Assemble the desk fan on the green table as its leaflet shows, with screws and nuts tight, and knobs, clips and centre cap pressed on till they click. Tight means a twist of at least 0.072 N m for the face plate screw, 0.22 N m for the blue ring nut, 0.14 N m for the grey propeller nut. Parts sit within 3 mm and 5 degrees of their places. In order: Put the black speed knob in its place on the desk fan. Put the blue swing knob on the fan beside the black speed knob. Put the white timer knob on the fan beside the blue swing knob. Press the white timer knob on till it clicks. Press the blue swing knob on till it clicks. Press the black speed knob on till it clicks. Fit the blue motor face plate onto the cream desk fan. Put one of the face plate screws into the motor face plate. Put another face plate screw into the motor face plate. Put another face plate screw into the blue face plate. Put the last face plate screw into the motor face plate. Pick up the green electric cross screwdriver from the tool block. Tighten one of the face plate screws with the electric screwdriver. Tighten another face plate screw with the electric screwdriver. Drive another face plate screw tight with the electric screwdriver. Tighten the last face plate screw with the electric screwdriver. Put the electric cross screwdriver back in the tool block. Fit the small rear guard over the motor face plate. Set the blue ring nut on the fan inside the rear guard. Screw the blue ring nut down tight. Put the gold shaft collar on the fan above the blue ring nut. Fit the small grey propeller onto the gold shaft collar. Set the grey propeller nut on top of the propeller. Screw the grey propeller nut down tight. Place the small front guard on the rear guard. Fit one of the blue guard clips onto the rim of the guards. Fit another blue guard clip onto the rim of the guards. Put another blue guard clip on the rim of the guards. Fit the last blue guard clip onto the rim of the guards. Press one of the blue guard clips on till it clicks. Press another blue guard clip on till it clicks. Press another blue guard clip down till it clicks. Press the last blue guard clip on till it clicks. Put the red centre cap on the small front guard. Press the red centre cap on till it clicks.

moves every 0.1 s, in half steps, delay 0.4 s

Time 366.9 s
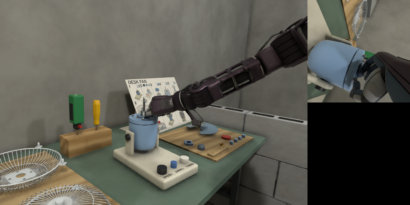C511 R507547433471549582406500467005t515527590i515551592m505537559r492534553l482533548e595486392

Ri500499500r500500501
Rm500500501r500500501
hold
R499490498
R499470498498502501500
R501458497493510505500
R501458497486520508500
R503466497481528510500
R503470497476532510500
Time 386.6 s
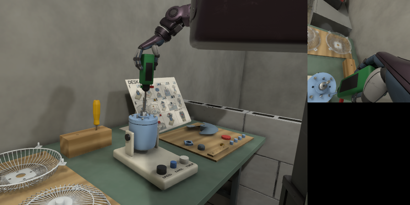C511 R499505441499600500401499486036t502513603i518558605m505563605r491567602l476558592e580451416

Rt509534488i499480494r499495499
hold
Rt505534489r500496499
hold
R499500498502492499500
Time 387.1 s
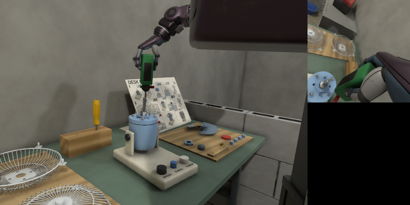C511 R499505441499600500404499473036t517514604i517563605m504562605r489562602l476558592e578452418

R500500500502480499500
R500500500500478500500
Rt502534488
Rt499533489
hold
Rt497533489
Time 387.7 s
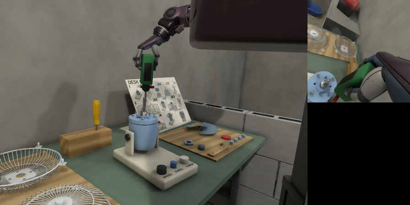C511 R499505441499600500406499465036t519514604i517563605m503562605r489560601l476558592e577453419

R497492499
R495476498
R484464494502500499500t497533489r501497500
R463464485
R450476475501500497500
R449488463501500497500t497533489
